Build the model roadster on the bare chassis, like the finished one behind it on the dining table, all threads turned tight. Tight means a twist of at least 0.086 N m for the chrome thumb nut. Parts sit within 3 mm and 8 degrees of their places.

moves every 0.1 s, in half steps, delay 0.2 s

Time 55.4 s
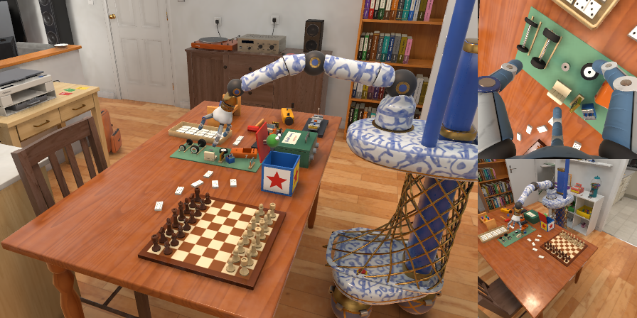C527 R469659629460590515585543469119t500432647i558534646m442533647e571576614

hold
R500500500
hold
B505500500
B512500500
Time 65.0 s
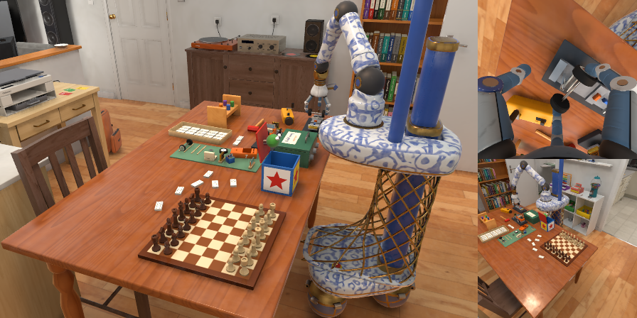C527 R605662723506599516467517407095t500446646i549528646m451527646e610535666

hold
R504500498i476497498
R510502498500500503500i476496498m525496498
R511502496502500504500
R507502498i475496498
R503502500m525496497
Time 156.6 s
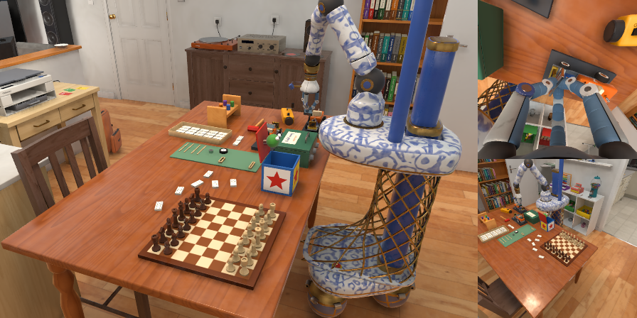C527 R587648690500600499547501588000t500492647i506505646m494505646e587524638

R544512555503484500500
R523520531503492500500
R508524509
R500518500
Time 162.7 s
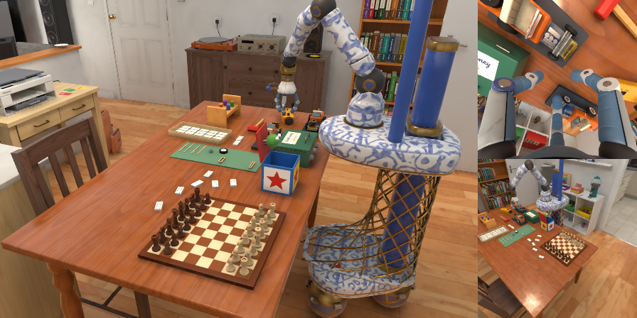C527 R551647675499600496530504595050t500467647i529516647m471516646e577527626

R397500441501496501500
R400500441501496501500
R400500441501496501500
R399500440501496501500
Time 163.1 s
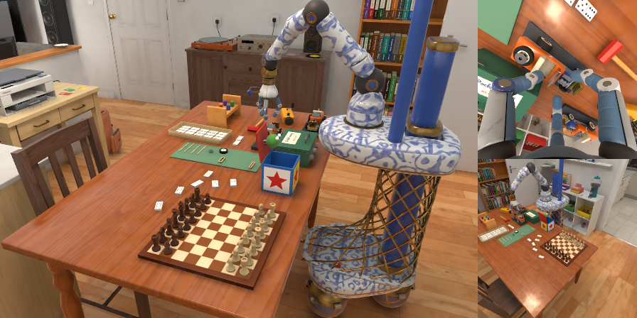C527 R526648660500600497527503596050t500467647i529516647m471516646e567533615

R399500440501494501500
R400500441
R399500442501496501500
R400506444
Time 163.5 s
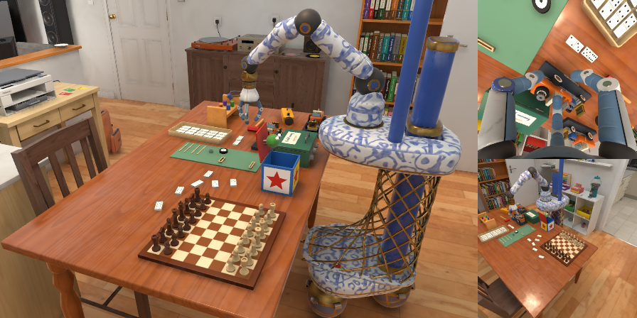C527 R503648647501600499524501597050t500467647i529516647m471516646e558542608

R413530450500498503500
R431556460500496503500
R460570478
R488570495
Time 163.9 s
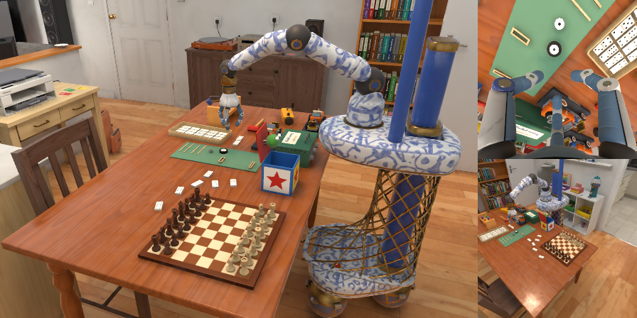C527 R483652635501600500521500598050t500467647i529516647m471516646e549557605

R500554503
R501534501
R501518501
R501508501
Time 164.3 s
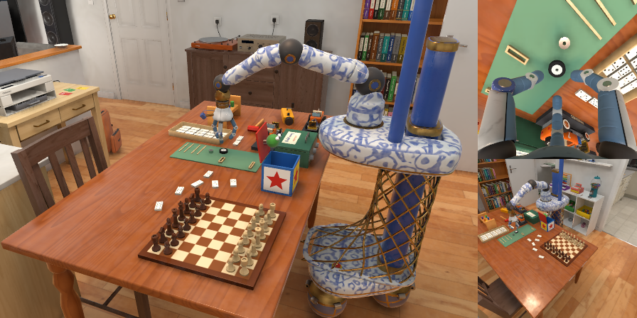C527 R480665633500600500521500598050t500467647i529516647m471516646e546565605

R501504501
hold
hold
hold
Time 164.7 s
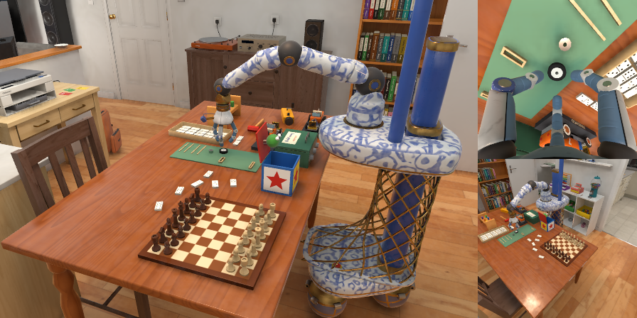C527 R480667633500600500521500598050t500467647i529516647m471516646e545565605

R497506500
R497514500
R497526500501498499500
R497532500
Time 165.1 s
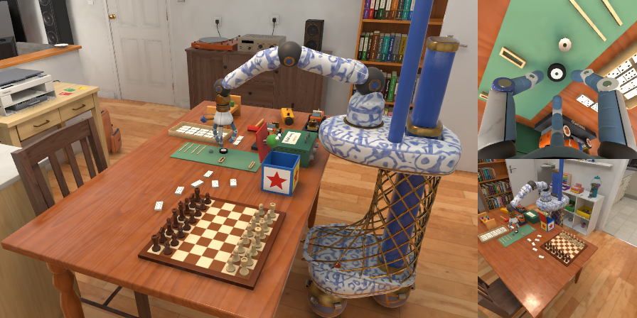C527 R479669633500600500521500598050t500467647i529516647m471516646e545567606

R500534500
R500528500
R500522500
R500514500
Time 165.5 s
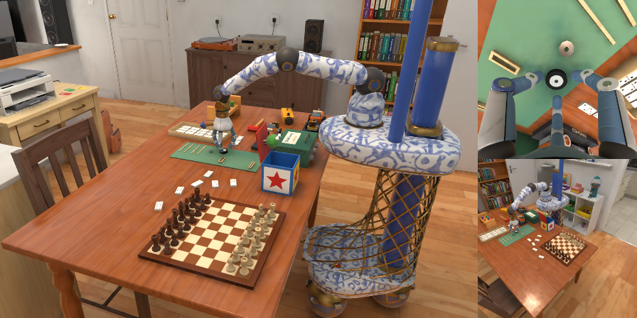C527 R479675633501600500520499598050t500467647i529516647m471516646e544571606

R501508501
hold
hold
hold
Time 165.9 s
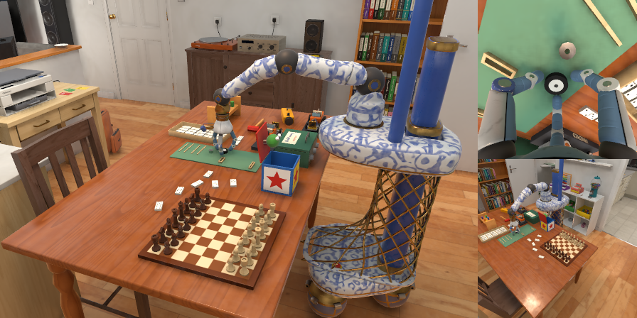C527 R479678633501600500520500598050t500467647i529516647m471516646e543573606

Rt500506500i495498500m504498500
Rt500511500i490495500m509495500
Rt500512500i489494500m510495500
Rt500502499i497498499m502499499
Rt500505497i493496496m506496497
Rt500509495i488493493m512492494
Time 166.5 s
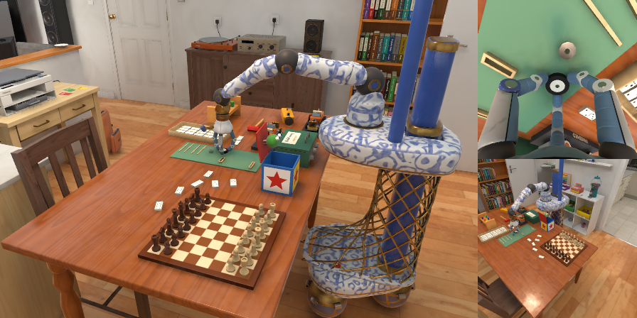C527 R479678633500600500520500598035t500476647i522513647m477514647e543573606

R500494500t500510496i487493494m513492494
R500484500t500508497i491495496m511494495
R500468500m511494496
R500450500500498500500e509470490
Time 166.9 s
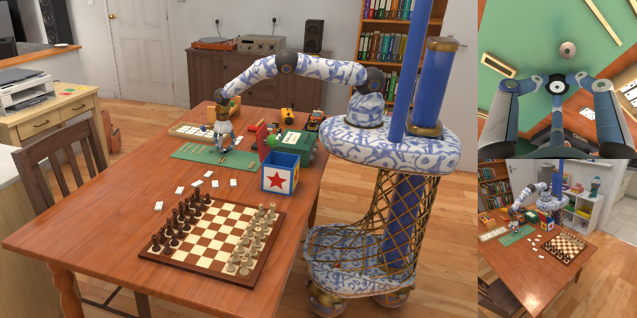C527 R479677633501600500520500598033t500476646i520511645m478513646e543572606

R500428500500496500500
R501406501500492500500
R518400513500488500500t500509497i489495496m512492495
R546412533499486499500
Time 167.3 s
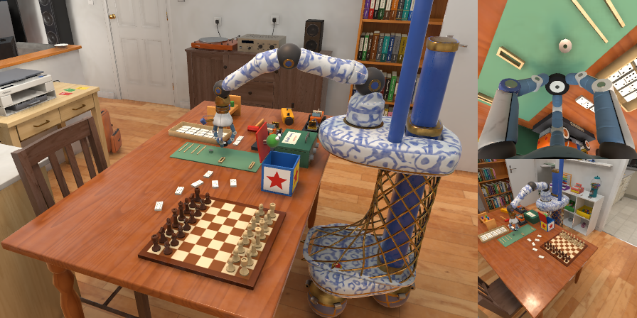C527 R479664633500600500517500598033t500476646i521511645m478513646e547562605

R573440551500484497500
R589472565501482499500m513492494
R598492573501482499500
R601500573500482497500
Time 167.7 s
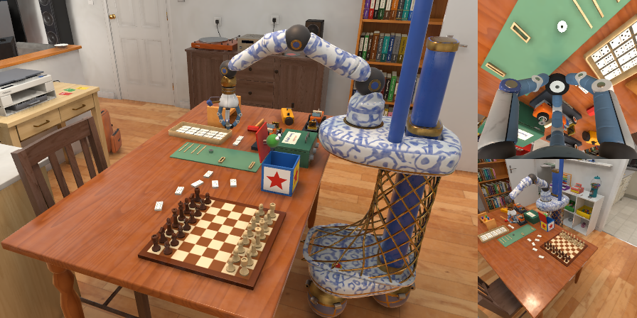C527 R491648641500600500506500600033t500476646i520512646m478513646e556545608

R602500572500480497500
R601500573501480499500
R601500573501480499500
R599500572500478497500
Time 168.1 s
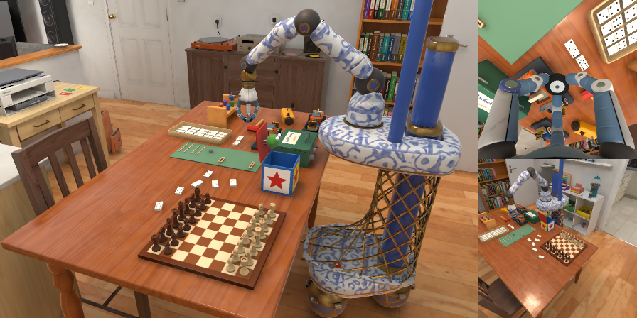C527 R513648657500600500491500600033t500476646i520512646m478513646e565535617

R599500572500478497500
R599500572500480500500e537482543
R599498572500480500500e537484543
R599498572500478497500
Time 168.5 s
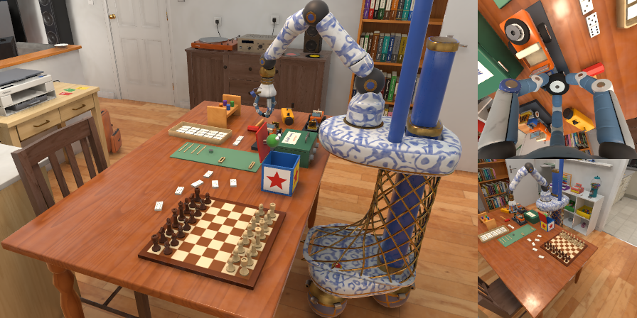C527 R535648674500600500475500597032t500476646i520512646m478513646e574529628

R599500572500478497500
R599500572501480499500
R598498573501480499500
R599498572501480499500
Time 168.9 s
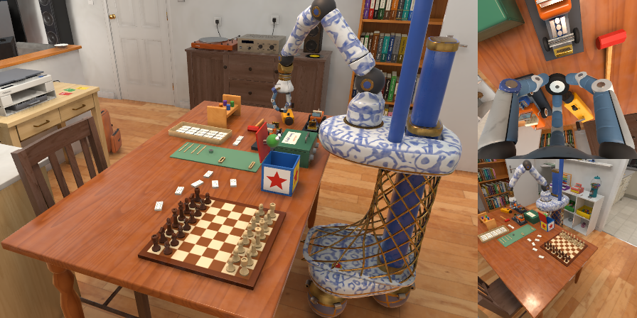C527 R555648687500600500461500592032t500476646i520512646m478513646e581528636

R599500572500482500500
R599500572500484500500
R598500571501484499500
R598500571500484497500
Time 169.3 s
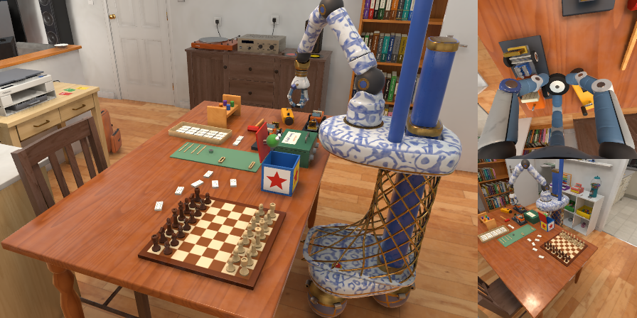C527 R580648706499600500447500585032t500476646i520512646m478513646e593528650

R589504565500488497500
R574508555501490499500
R550514537
R522524517501498501500
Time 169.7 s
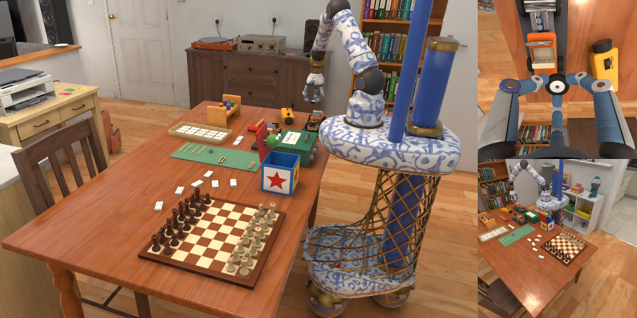C527 R601648720500600499438501578032t500476646i520512646m478513646e602532661

R504522504
R499514499501500499500
hold
hold
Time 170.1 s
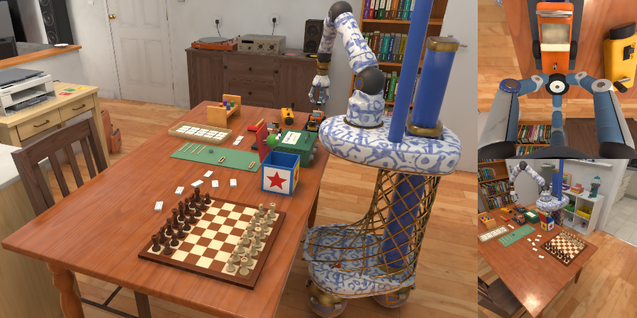C527 R605653724500600500436500577032t500476646i520512646m478513646e604535664

R500500500
hold
hold
R500500497
R500500494
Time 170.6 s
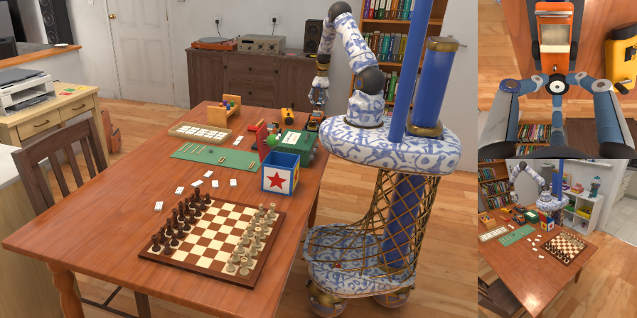C527 R605653724500600500436500577032t500476646i520512646m478513646e603535664

R498500490
R499500489
R501500487
R499502489501500499500
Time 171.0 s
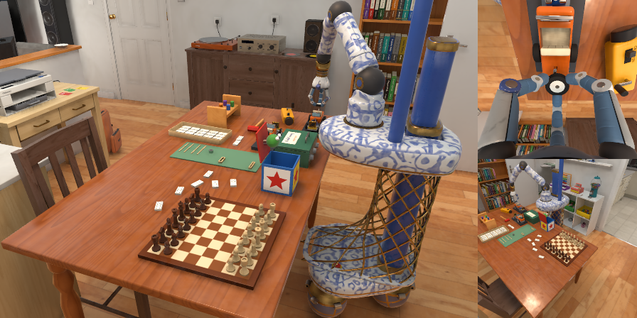C527 R605654722500600500436500577032t500476646i520512646m478513646e603534663

R499502489
R499500489
R499502489
R498506493
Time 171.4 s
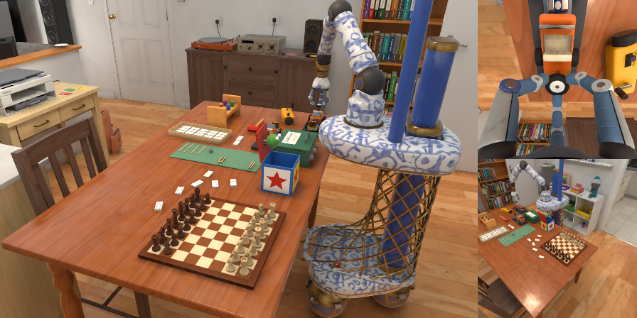C527 R605654719501600501436500577032t500476646i520512646m478513646e603533662

R499508499
R500510500i490495496m513491493
R500512500
R500512500
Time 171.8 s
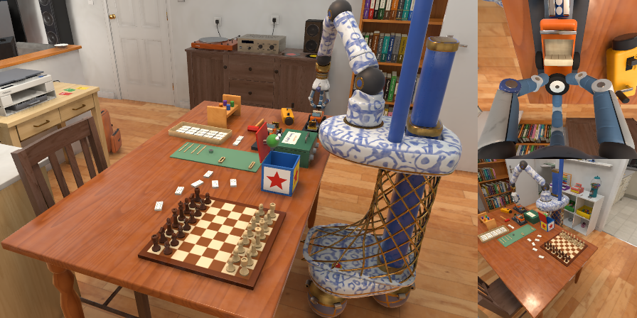C527 R605655718501600501436500577032t500476646i520512646m478512646e603533662

R500510500
R500510500
R500510500
R500510500
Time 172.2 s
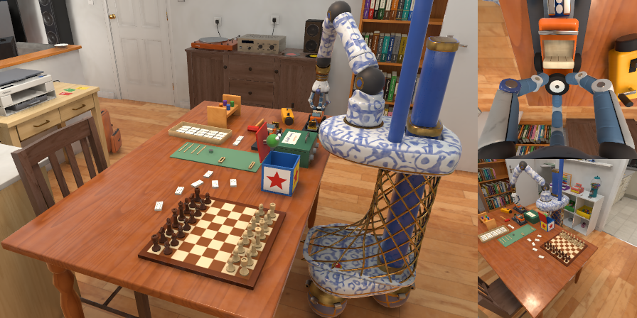C527 R605658718501600501436500577032t500476646i521511646m478512645e602535663

R500510500
R500510500
R501512501
R503510500
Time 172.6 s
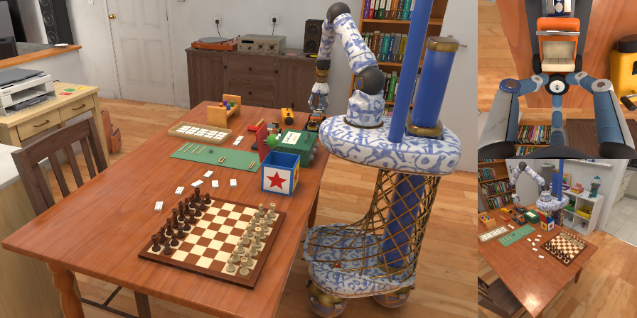C527 R605661718501600501436500577032t500476646i521511646m478512645e602537665

R500500500
hold
R500500500
hold
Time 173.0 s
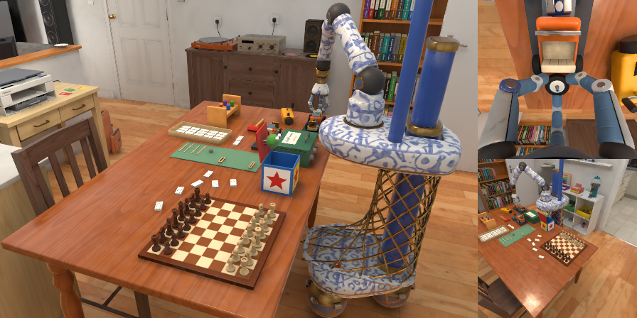C527 R605661719501600500436500577032t500476646i520511646m478512645e602537665

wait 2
Rt499508497i492496497m511493495
Rt500503499i497498499m505497498
Rt500499500i501500500m499500500
Rt500499500i501501500m499500500
Rt500498500i501501500m499501500
Rt500498500i502501500m499501500
Rt500497500i503502500m498501500
Rt500497500i503502500
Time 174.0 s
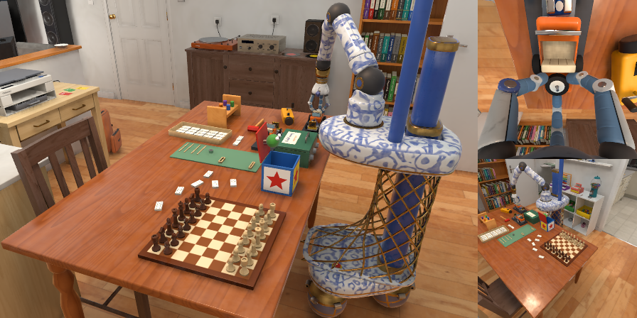C527 R605661719501600501436500577037t500474646i522512646m476514646e602537665

Rt500497500i503502500m499500500
Rm501499500
hold
R500492500
R500484500
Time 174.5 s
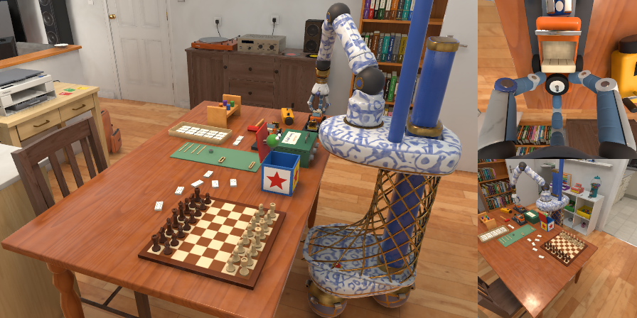C527 R605661718501600501436500577042t500471646i525514645m475514646e602537665

R500468500m499501500
R499452499i501501501
R472452483t500499501m498502501
R441462464
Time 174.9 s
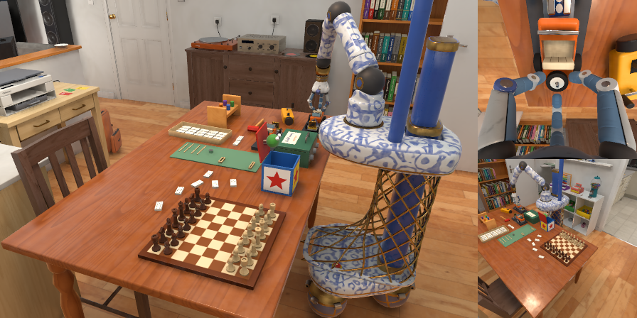C527 R605656719501600501436500577042t500470646i526514646m475514646e603533661

R418476448
R406490441500502500500
R403498438
R400500438499502501500
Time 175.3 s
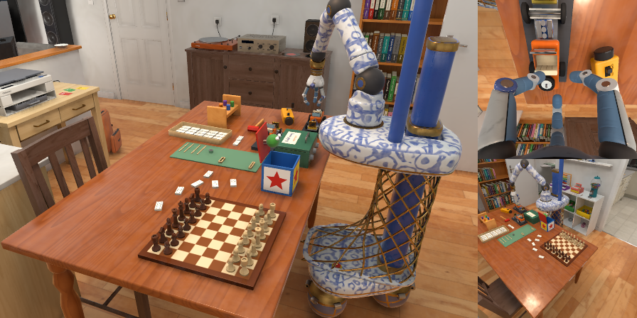C527 R591649710501600501436500577045t500469647i527515646m473515646e596528651

R400500438
R400500438499502501500
R400500438
R401500437500502503500
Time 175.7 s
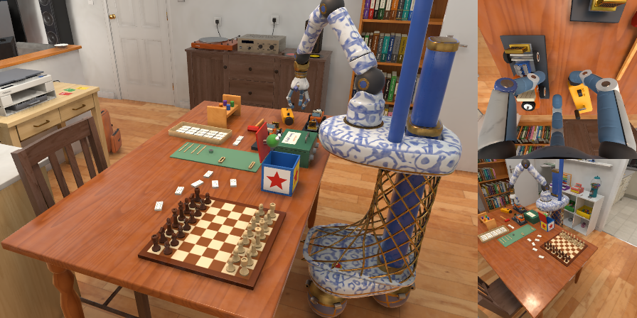C527 R568649696501600501438500578045t500469647i527515646m473515647e586527642

R401500437500504503500
R401500439
R400500441499502501500
R401500439499502501500
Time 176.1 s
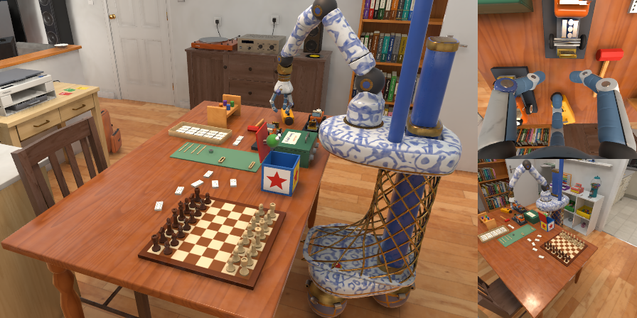C527 R549649684500600501439499580045t500469647i527515646m473515647e580528635

R400500438
R401500437500502503500
R401500437
R400500438499502501500
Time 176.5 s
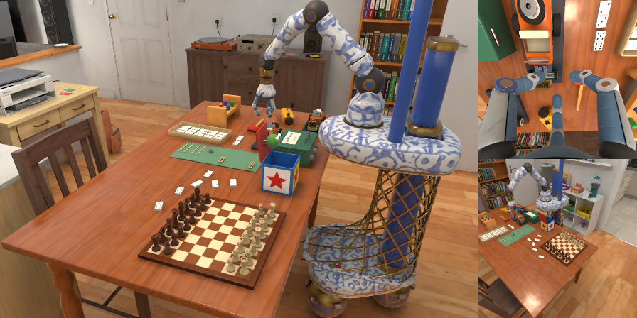C527 R524649669500600501441499580045t500469647i527515646m473515647e568534625

R400500438499504501500
R401500439
R401500439500502503500
R401500439
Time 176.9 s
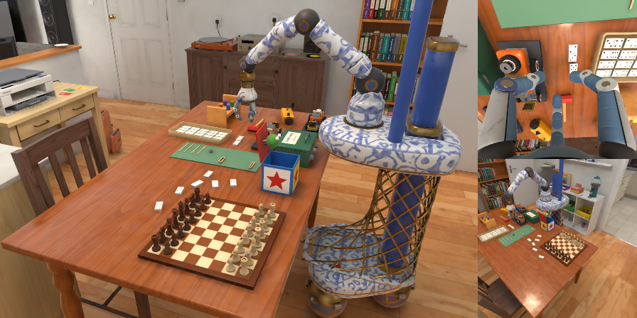C527 R501649655500600501443500582045t500469647i527515646m473515647e558543618

R400500438499502504500
R400504438
R409522446
R421546454500502503500
